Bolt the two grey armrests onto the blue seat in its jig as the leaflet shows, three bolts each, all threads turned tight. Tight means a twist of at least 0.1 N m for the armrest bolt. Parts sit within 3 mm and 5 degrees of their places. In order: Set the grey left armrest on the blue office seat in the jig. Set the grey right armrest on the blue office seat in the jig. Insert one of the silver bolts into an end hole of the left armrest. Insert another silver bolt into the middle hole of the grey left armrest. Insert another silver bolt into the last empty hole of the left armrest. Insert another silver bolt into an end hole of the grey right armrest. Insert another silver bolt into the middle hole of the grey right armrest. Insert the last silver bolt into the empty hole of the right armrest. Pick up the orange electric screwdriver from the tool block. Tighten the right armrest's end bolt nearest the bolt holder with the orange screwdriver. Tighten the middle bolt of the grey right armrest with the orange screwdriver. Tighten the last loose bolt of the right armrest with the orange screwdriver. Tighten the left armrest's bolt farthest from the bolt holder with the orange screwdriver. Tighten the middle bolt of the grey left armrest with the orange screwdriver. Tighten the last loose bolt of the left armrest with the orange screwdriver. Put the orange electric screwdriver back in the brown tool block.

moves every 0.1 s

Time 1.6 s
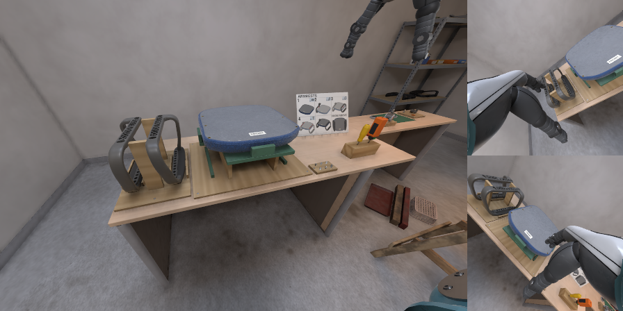C535 R566505336500600500457500590096t515488623i521606624m504606625e613500270 L464485313500600500543500410096t515512623i521394624m504394625e449485244 E475535

hold
R500499500 L500498500
R500495499e501496500 L500495499e501497501
R501490499e502491500 L501490498e500493502
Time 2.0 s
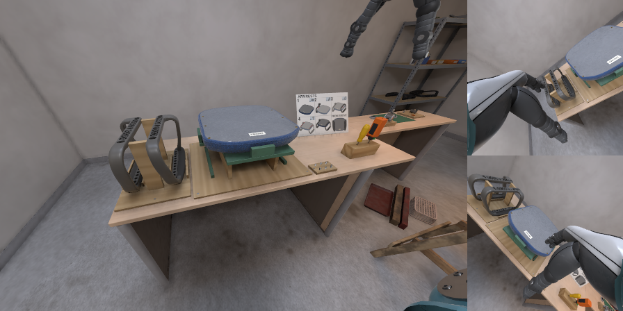C535 R566504336500600500457500590096t515488623i521606624m504606625e612501271 L463484313500600500543500410096t515512623i521394624m504394625e449486244 E475535

R501485498e502486499 L501485498e503489501
R501482499e501482498 L501482499e509486500
R500478500e500478497 L501477500e518484499
R500474500501500500500e499474497 L501473500501500500500e534484497
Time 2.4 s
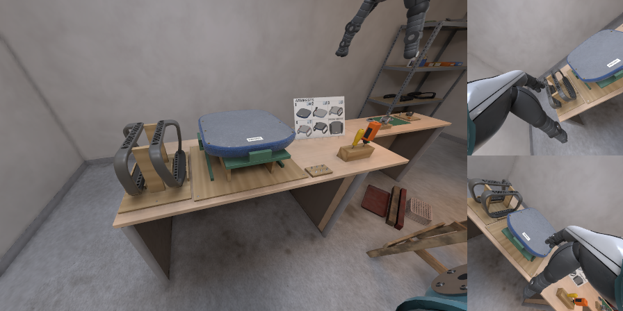C535 R564504339500600500457500590096t515488623i521606624m504606625e611501274 L462484316500600500543500410096t515512623i521394624m504394625e452489248 E475535

R500471499e498472497 L501470498e529481493
R501473499e498473497 L503470494501500501500e513478491
R499477500e499475497 L503471493e505476491
R499477500e499476498 L504469492501500502500e504475491
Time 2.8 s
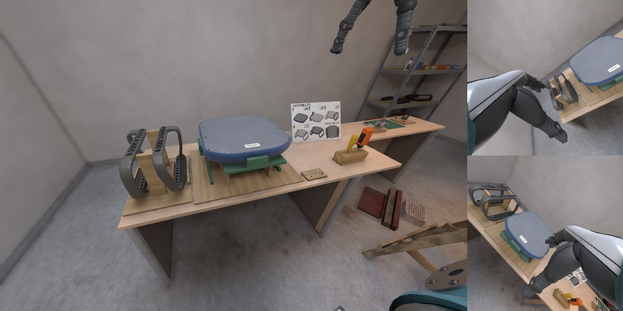C535 R563503342500600501457499590096t515488623i521606624m504606625e609498276 L462482317500600503543503410096t515512623i521394624m504394625e459488248 E475535

R500477500e499476498 L505469492e504475490
R501478500e500476498 L505469491501499501500e504475491
R500478500e500476498 L504470492e504475491
R499478501e499476498 L504470492500500501500e504475492
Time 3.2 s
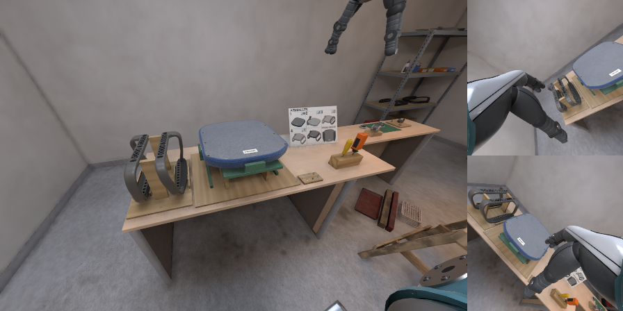C535 R561503346500600501457499590096t515488623i521606624m504606625e607499278 L462479316498600506543506410096t515512623i521394624m504394625e459489247 E475535

R500477501e499476498 L504470493500500501500e503475492
R500477500e499476498 L505470493500500501500e503475492
R500476500e498475498 L504469493500500500500e503475492
R500477500e499476499 L504470493500500500500e503475492
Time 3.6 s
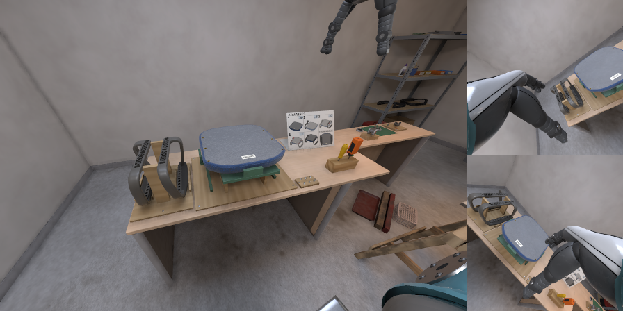C535 R560503348500600501457499590096t515488623i521606624m504606625e606497280 L462477315497600508542509410096t515512623i521394624m504394625e459486246 E475535

R500478501e499477499 L503471494500499501500e503476493
R500478501e499476499 L504471494e503476493
R500477501e498476499 L504471495e503476494
R499478500e499476500 L503472495500500500500e503476494
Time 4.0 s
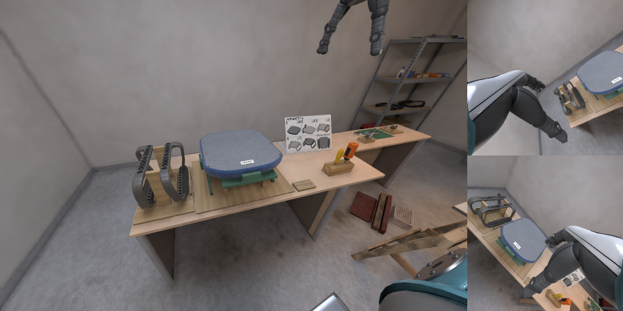C535 R559504351500600501457499590096t515488623i521606624m504606625e604497281 L463475314496599510543511410096t515512623i521394624m504394625e460486245 E475535

R499478500e499477500 L503472495e502476495
R500477500e499477500 L503472495e502476495
R500477501499500500500e498476500 L503472496499500501500e502476495
R500479501e499477500 L502474497e502477496
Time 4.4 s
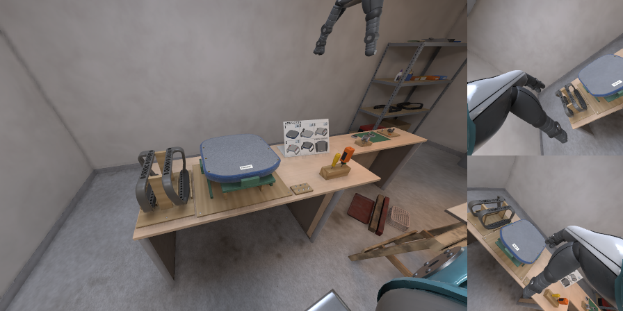C535 R558504353500600500457500590096t515488623i521606624m504606625e603498283 L463473314495599511542512410096t515512623i521394624m504394625e460486245 E475535

R500483501e502480500 L502479498e502478498
R500488500e503486500 L501484499499499500500e502483499
R500492500e502492500 L501490499e501490499
L501496499
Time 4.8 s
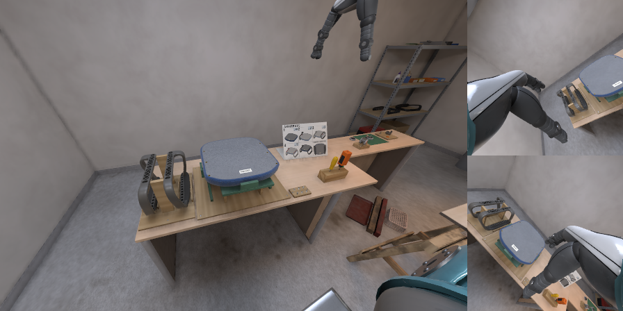C535 R557506354500600500457500590096t515488623i521606624m504606625e604498285 L463474314495599510543511410096t515512623i521394624m504394625e460486246 E475535

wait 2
R500499500
hold
L500499500
R502501501
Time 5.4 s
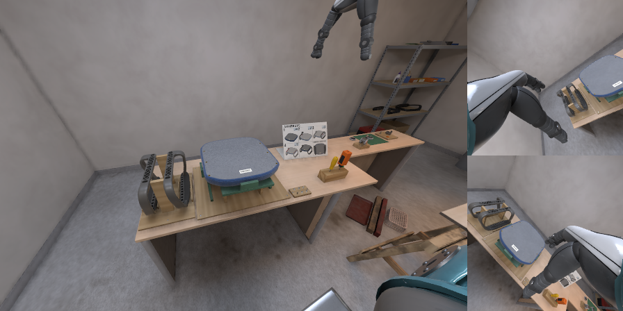C535 R557506354500600500457500590096t515488623i521606624m504606625e604498285 L463474314495599510543512410096t515512623i521394624m504394625e460485245 E475535

R509505502500499499500
R520512502499498499500e510510498
R531520503498496498500e515515497
R538529503497494498500e519522498
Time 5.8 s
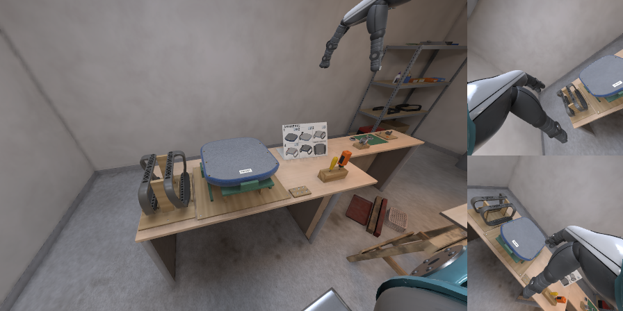C535 R567513355502600498453503588096t515488623i521606624m504606625e608502284 L463474314495599510543512410096t515512623i521394624m504394625e460485246 E475535

R542539504496491498500e521529499
R542549504495488498500e522535500
R537559502494484498500e520540503
R528568501494479498500e518546506
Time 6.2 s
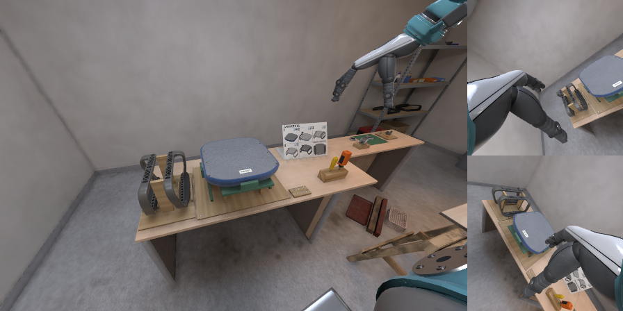C535 R584535356505599491436510576096t515488623i521606624m504606625e617517284 L463474314495599510543511410096t515512623i521394624m504394625e460485246 E475535

R517575502494475499500e513549511
R502578503495471501500e507551515
R486578504496469502500e500550519
R470574504498469504500e493548523
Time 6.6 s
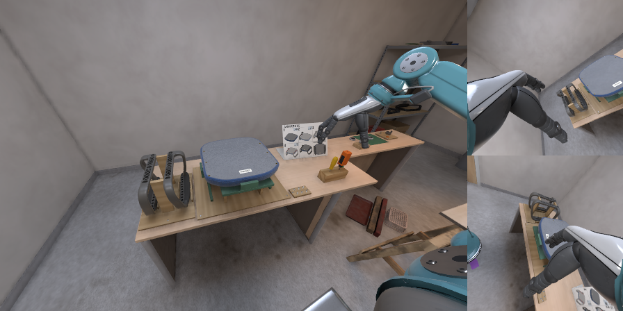C535 R582568357508599488410512542096t515488623i521606624m504606625e620539291 L463474314495599510543511410096t515512623i521394624m504394625e460485245 E475535

R458569504499469505500e487546526
R449563502501468505500e481542527
R440552501503467505500e475534530
R439546499503470504500e473528528
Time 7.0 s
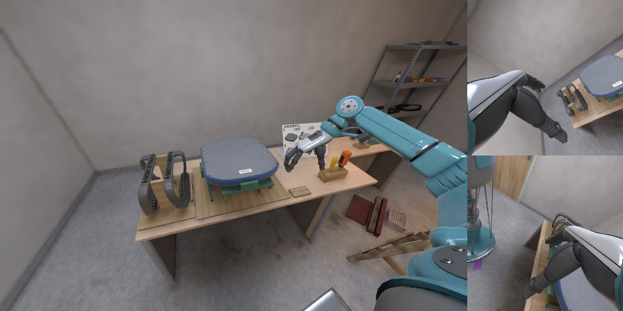C535 R563592358505600492400506502096t515488623i521606624m504606625e613557302 L463474314495599510543512410096t515512623i521394624m504394625e460485245 E475535

R442537498503474504500e473521526
R446530497503479504500e474515522
R453524496503483504500e477511519
R461519496503487503500e480507515
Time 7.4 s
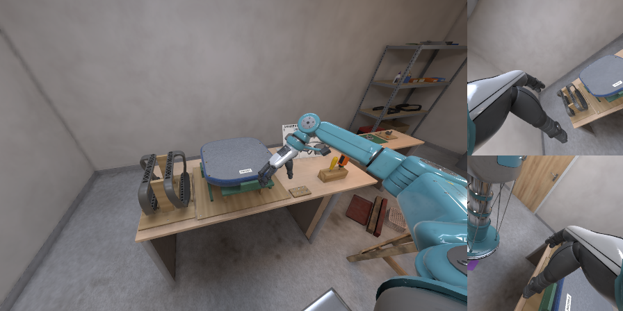C535 R538606357501600498406501466096t515488623i521606624m504606625e601564312 L463474314495599510543512410096t515512623i521394624m504394625e460485245 E475535

R469514496502490502500e483505512
R477510497502492501500e487503509
R485506498501495501500e492501506
R493503499
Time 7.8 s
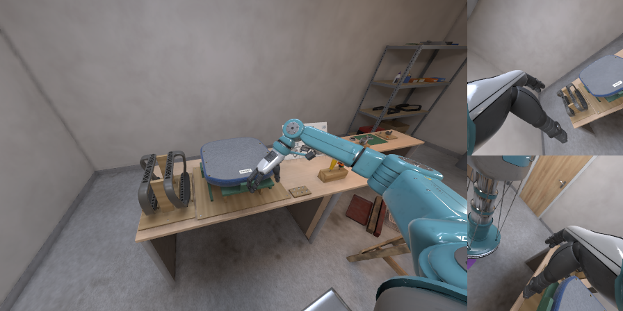C535 R529610356500600500410500457096t515488623i521606624m504606625e595565316 L463474314495599510543512410096t515512623i521394624m504394625e460485245 E475535

hold
hold
hold
L498503501500502500500t500497501i500503501m500503500e472498503
L496508500500503500500t500492501i500508501m500509500e449497504
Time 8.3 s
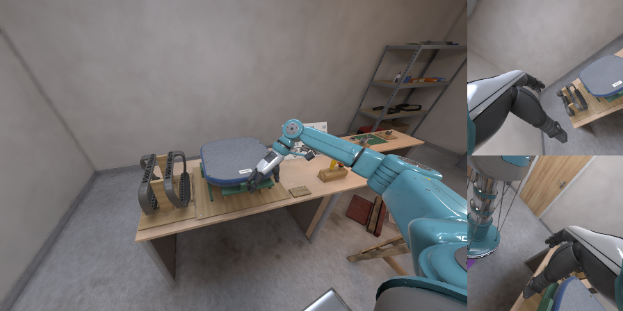C535 R529610356500600500410500457096t515488623i521606624m504606625e595565316 L463474314495599510542511410096t515511623i521395624m504394625e455485246 E475535

L493511499500503500500t500488501i500511501m500512500e452499503
L493512499500503500500t500488500i500512500m500512500e466501501
R501500500 L496512499500504500500t500489500i500511500m500512500e472502499
L493520499499507500500t500488500i500511500m500512500e460505498
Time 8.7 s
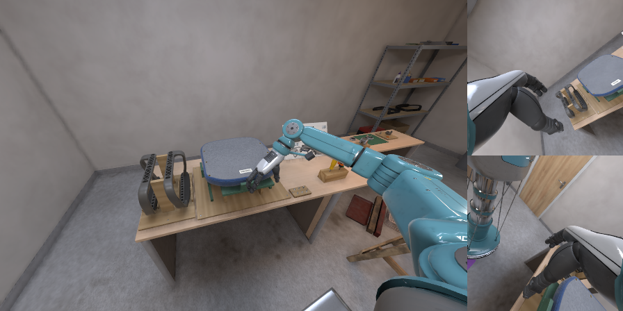C535 R529610356500600500410500457096t515488623i521606624m504606625e595565316 L461479314495599511537512408071t515497624i521411626m504410625e439485246 E475535

L486532500499511500500t500497500i500501500m500503500e446511500
L480542499498514500500t500487500i500506500m500503500
L478548498498515500500t500497500i500504500m500504500
L479550498498516500500t500497500m500505500
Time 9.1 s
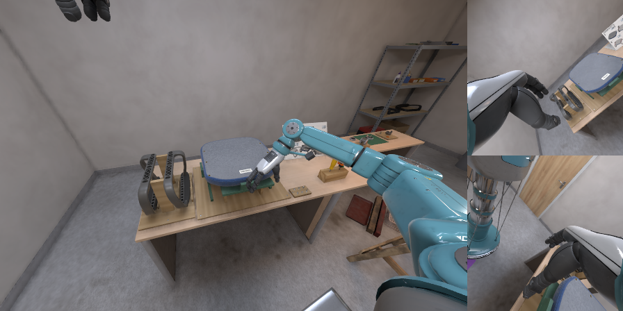C535 R529610356500600500410500457096t515488623i521606624m504606625e595565316 L455493313496599510522511403055t515487625i521417626m504416625e415493247 E475535

L480551498498517500500t500496500i500504500m500502500
L479550498498517500500t501483497i500511498m500505499e455536495
L478550498498516500500t500499500i500502500m500502500e460536492
L478551498498516500500t499506500i500497500e464538491
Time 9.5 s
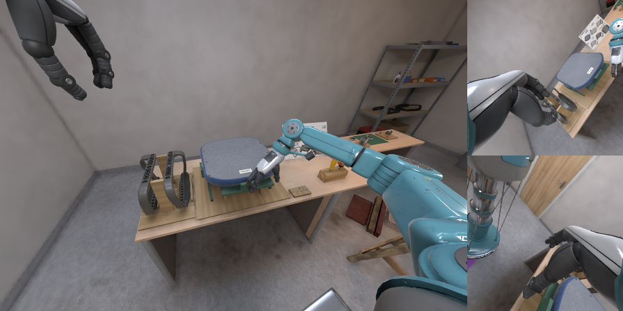C535 R529610356500600500410500457096t515488623i521606624m504606625e595565316 L444518312498600509495509400038t516477623i521426625m504422625e395508245 E475535

L479551498498516500500t499509501
L479550499499516500500m500499500
L479550499499516500500
L478550498498516501500
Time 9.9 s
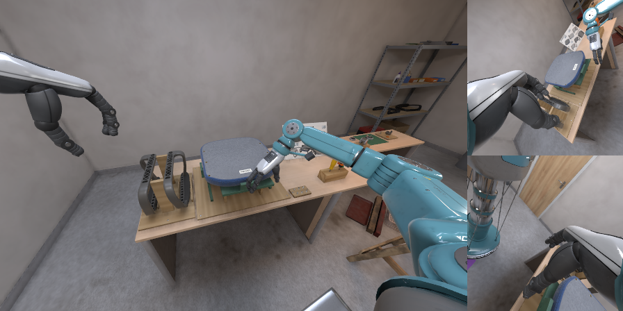C535 R529610356500600500410500457096t515488623i521606624m504606625e595565316 L435540312500600508472507404050t515485624i521421625m504421625e382526239 E475535

L478551498498516501500
L479551499498517500500e485532482
L478551499499517500500
L478550499499516501500
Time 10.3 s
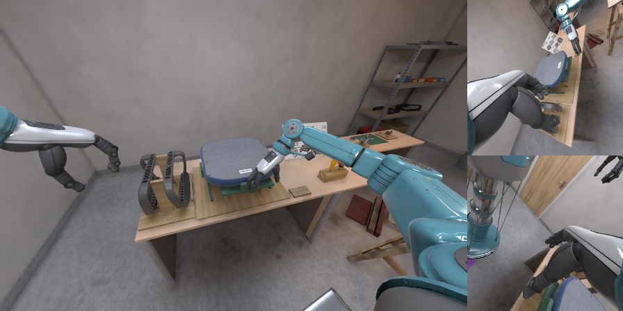C535 R529610356500600500410500457096t515488623i521606624m504606625e595565316 L426561311500600505449505414050t515486624i521421625m504420625e376540232 E475535

L478550499499516501500
L479550499498516501500
L478551499498516501500
L478551499499516501500
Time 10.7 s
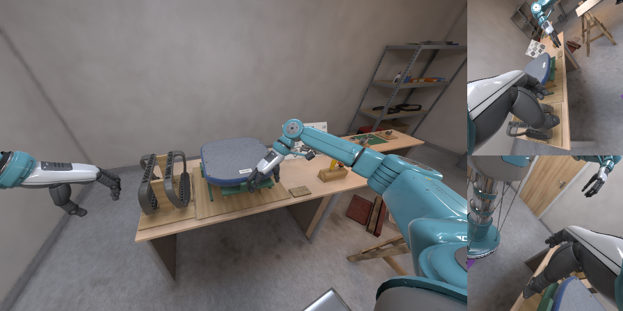C535 R529610356500600500410500457096t515488623i521606624m504606625e595565316 L417583310500600503430502429050t515486624i521421625m504420625e374552228 E475535

L479551498499516501500
L479550498499516501500e503518502
L480549499499516501500e505517506
L482543499499514500500e506516507
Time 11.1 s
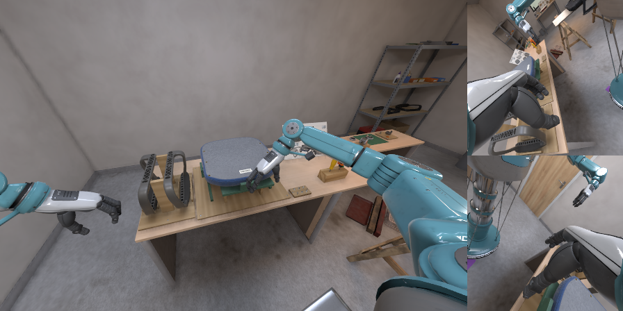C535 R529610356500600500410500457096t515488623i521606624m504606625e595565316 L409602309500600502417501445050t515486624i521421625m504420625e375561229 E475535

L486533499499511500500
L491521499500507501500
L496509500500503501500
L499502500
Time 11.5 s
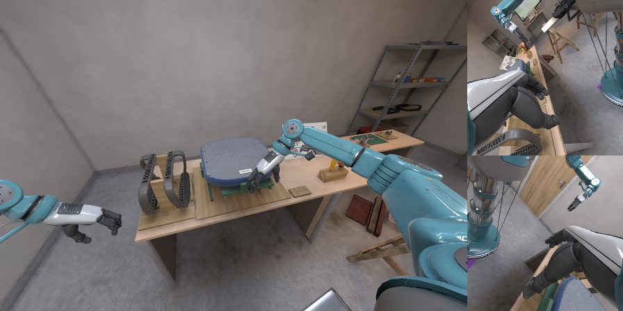C535 R529610356500600500410500457096t515488623i521606624m504606625e595565316 L404615309500600501410501457050t515486624i521421625m504420625e377565231 E475535

hold
hold
E505504
E518516
E531527
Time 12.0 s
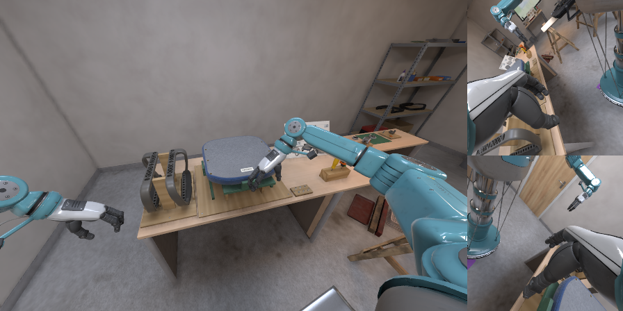C536 R532610355500600500409500459096t515488623i521606624m504606625e597565314 L405615311500600500409500459050t515486624i521421625m504420625e377564234 E477536

E531527
hold
hold
hold
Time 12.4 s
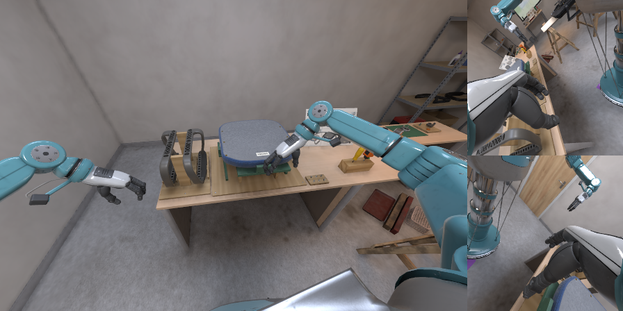C542 R545608352500600500405500469096t515488623i521606624m504606625e606563304 L415613321500600500405500469050t515486624i521421625m504420625e379562247 E483541

hold
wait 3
B502500499
B509500498
B519500495
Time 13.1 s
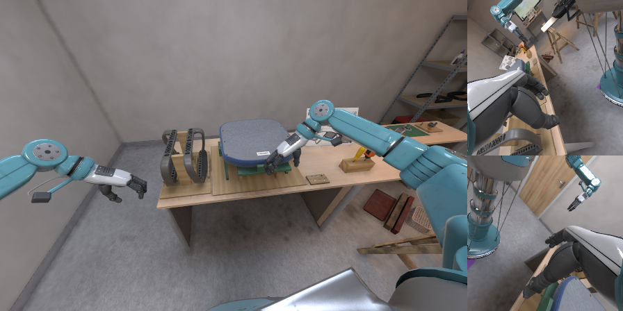C542 R545607352500600500405500469096t515488623i521606624m504606625e606563305 L415612322500600501405500469050t515486624i521421625m504420625e378562249 E483541

B530500492
B539501489
B546501488
B553500486
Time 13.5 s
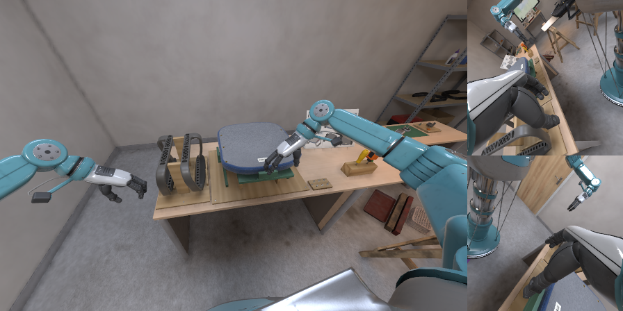C542 R545608352500600500405500470096t515488623i521606624m504606625e606563304 L415612322500600501405500469050t515486624i521421625m504420625e379562248 E483541

B559500484
B563500483
B565500482
B567500482
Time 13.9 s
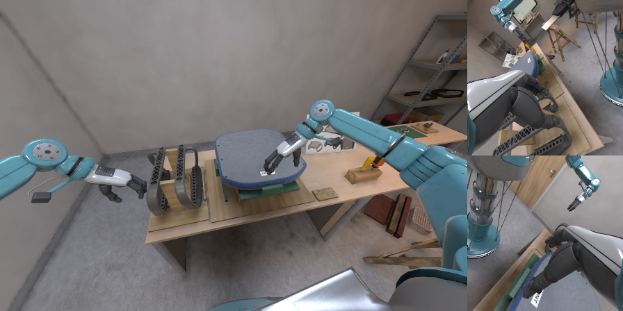C542 R545608351500600500405500470096t515488623i521606624m504606625e606563304 L415613322500600500405500469050t515486624i521421625m504420625e379562248 E483541

B566501482
B564501482
B561500483
B556500485
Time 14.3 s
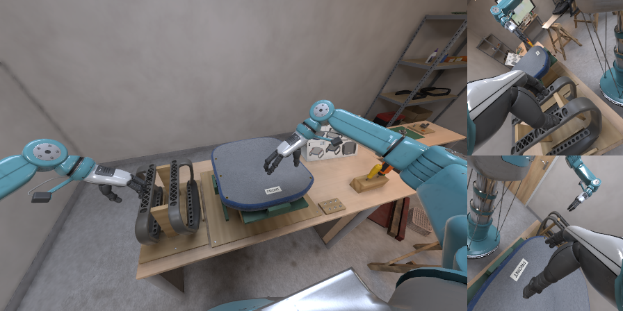C542 R545608351500600500405500470096t515488623i521606624m504606625e606563304 L415613322500600500405500469050t515486624i521421625m504420625e379562248 E483541

B550500487
B542500488
B534500491
B524501493
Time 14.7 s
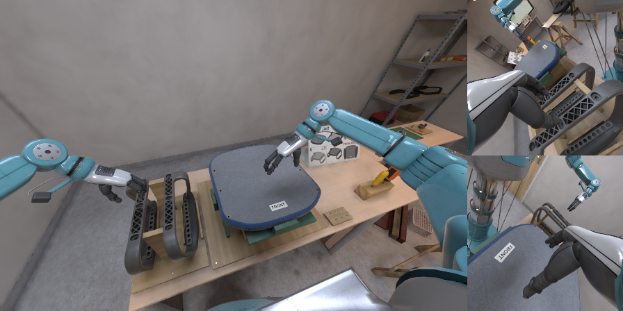C542 R545608351500600500405500470096t515488623i521606624m504606625e606563303 L415613321500600500405500469050t515486624i521421625m504420625e379562247 E483541

B515501496
hold
hold
hold
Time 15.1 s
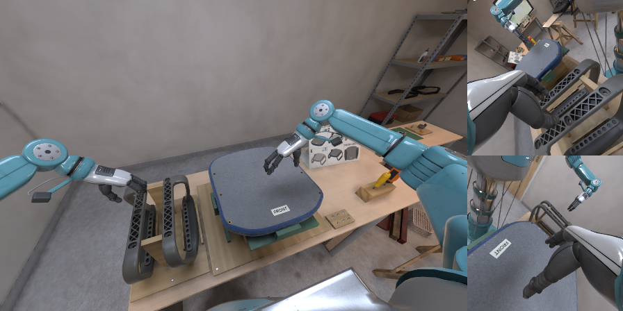C542 R545608351500600500405500469096t515488623i521606624m504606625e606563304 L415613322500600500405500469050t515486624i521421625m504420625e379562248 E483541

hold
hold
hold
hold
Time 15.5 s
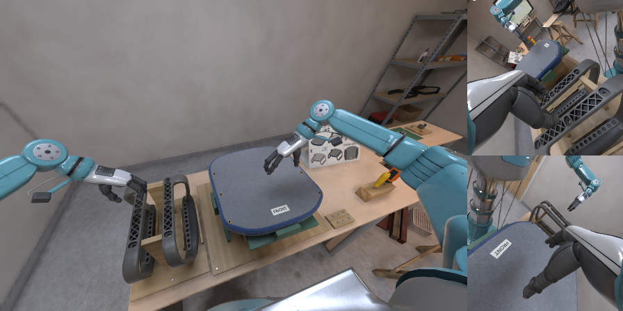C542 R545608351500600500405500469096t515488623i521606624m504606625e606563304 L415613322500600500405500469050t515486624i521421625m504420625e379562248 E483541

L500501500
L497511501
L495522503499499500500
L492533504
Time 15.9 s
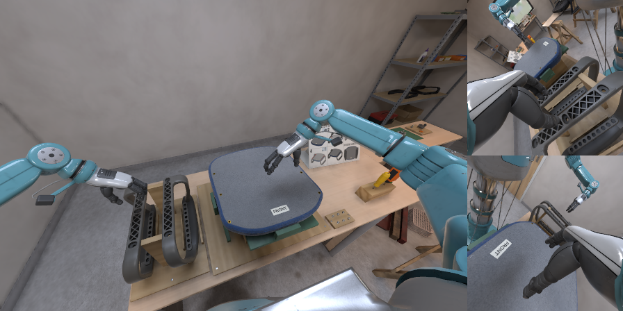C542 R545608352500600500405500469096t515488623i521606624m504606625e606563304 L414617322500600500405500469050t515486624i521421625m504420625e380564248 E483541

L491540504499499500500
L493538503
L496532502499500500500
L498525500
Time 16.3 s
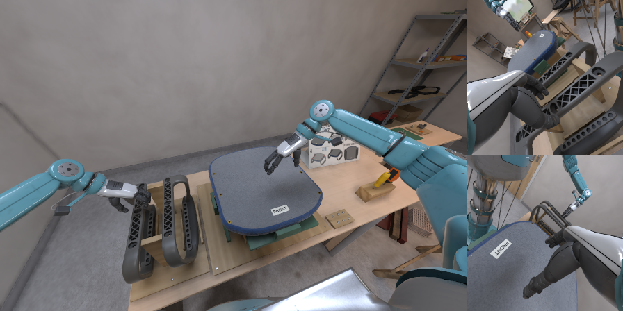C542 R545608351500600500405500469096t515488623i521606624m504606625e606563304 L411633323501600498405500468050t515486624i521421625m504420625e384571251 E483541

L500519500
L500511500
hold
hold
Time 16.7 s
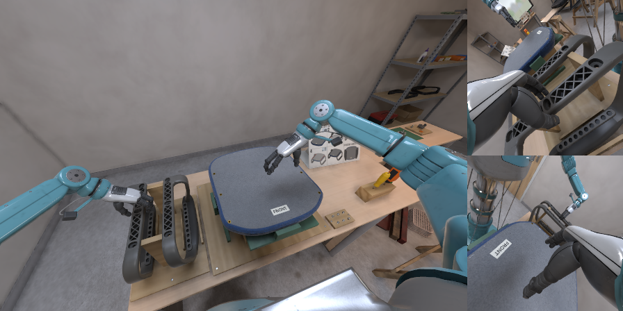C542 R545608352500600500405500469096t515488623i521606624m504606625e606563304 L411638323501600498405500468050t515486624i521421625m504420625e385574251 E483541

hold
Lt500494500i500505500m500506500
Lt500489500i500511500m500511500
Lt501495500i500503500m500501500
Lt501485497i500508499m500503499
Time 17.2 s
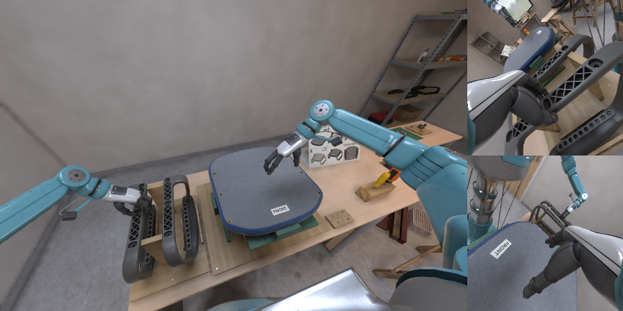C542 R545608352500600500405500470096t515488623i521606624m504606625e606563304 L411638323500600498405500468038t515480625i521427625m504427626e385574251 E483541

Lt502474492i499515496m500507497
Lt503467489i499520494m500511497
Lt503469489i499520494
Lt503468489i500522494m500511497
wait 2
Li499521494
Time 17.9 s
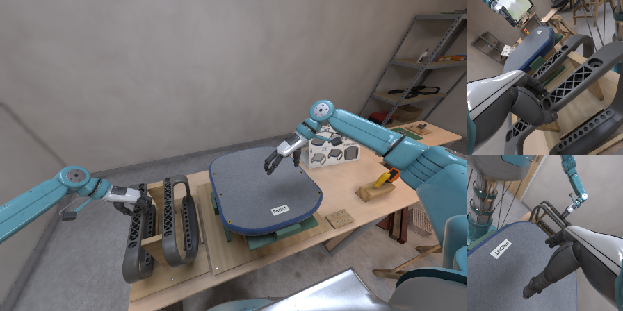C542 R545608352500600500405500469096t515488623i521606624m504606625e606563304 L411638323500600498405500468034t515477624i521428625m504428625e385574251 E483541

L500493500t503469489i499520494
L500482500e494489498
L500467501t503470490i499519495m501509498
L501453501t503471490
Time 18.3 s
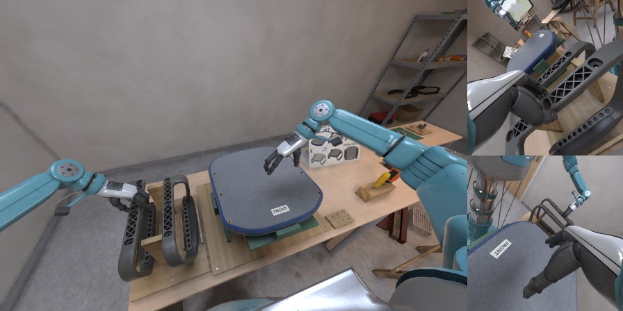C542 R545608351500600500405500470096t515488623i521606624m504606625e606563304 L411629323501600498405500468034t515477624i521428625m504428625e383570250 E483541

L501446500i500518495
L499443500t503472491
L500443500t502473491i500517495e493476500
L500443500t502474492i499517496e494474500
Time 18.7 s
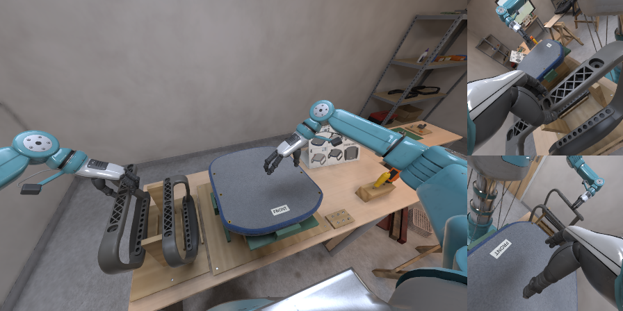C542 R545608351500600500405500470096t515488623i521606624m504606625e606563304 L411606323501600498405500468034t515477624i522428625m505428625e379561249 E483541

L500444500i499516496m500508497e497475504
L500443500e499476504
L501443500e501476506
L501444500e502476505
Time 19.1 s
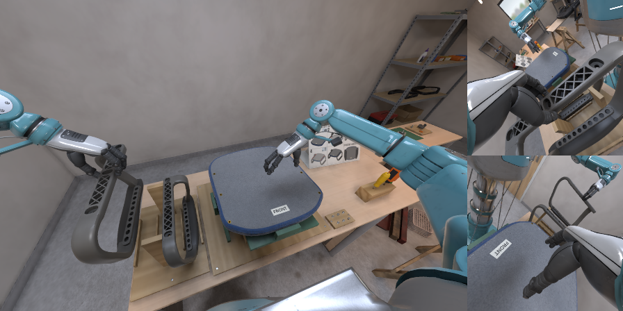C542 R545608352500600500405500469096t515488623i521606624m504606625e606563304 L411585323501600498405500468034t515477624i521428625m505427625e379551251 E483541

L506447501e505477509
L516451503e509477514
L530464507e512482516
L544484510500500501500t503473491i499517495e514490518
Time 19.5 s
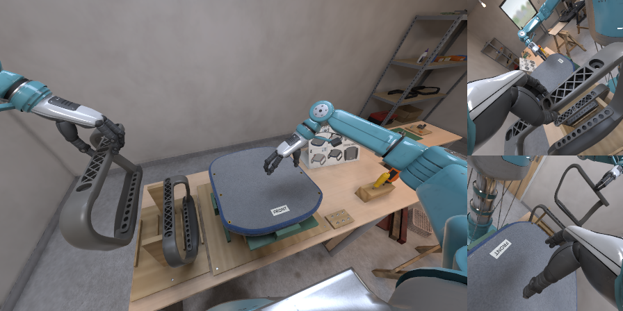C542 R545608352500600500405500470096t515488623i521606624m504606625e606563304 L417566325501600498405500468034t515477624i521428625m505427625e382542256 E483541

L552499512e516496520
L554503512500500501500
L554503512501500501500
L554503511501500501500t503471490i499518495m500509497
